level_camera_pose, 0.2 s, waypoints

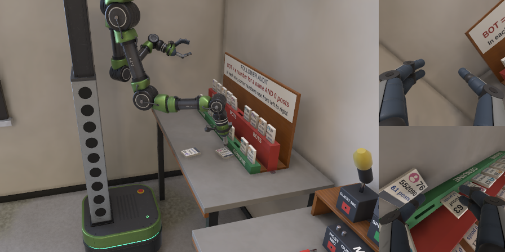R 180 743 1455, 13 76 64, -22 -61 77, 66, tips 0 -42 145, 12 41 147, -12 41 147. L -2 448 2156, 98 -6 19, 17 74 -65, 65, tips 0 42 145, 12 -41 147, -12 -41 147. Base. Camera 824, 1 43 90, 100 -1 0
R545686614513576564478439577066t500500500i500500500m500500500 L500612789598494519517574435065t500500500i500500500m500500500 B500500500

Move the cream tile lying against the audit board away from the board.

R547688609504594533462471588066 L500612789598494519517574435066t500499500i500499500m500499500
